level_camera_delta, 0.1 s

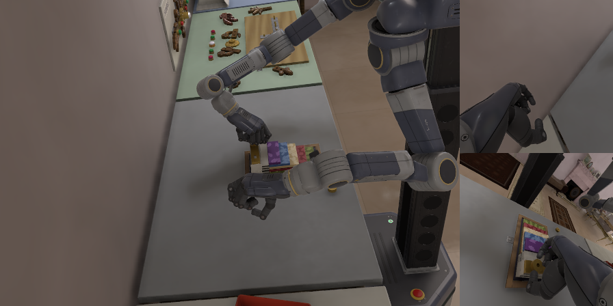R -42 881 1208, 0 100 0, 92 0 -38, 16, tips 18 25 107, 18 69 108, 6 44 74, -10 41 66, -21 39 59. L -73 752 775, -54 84 -9, 82 49 -30, 18, tips 17 -24 107, 17 -70 108, 6 -44 74, -10 -40 66, -21 -39 60. Base. Camera 944, -8 60 80, 99 14 0

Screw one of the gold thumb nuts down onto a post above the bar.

R500502501499499500492t500505500i500494500m500500500r500500500l499500500 L500500500500500500501t500500500i500500499m500500499r500500500l500500500 B500500500
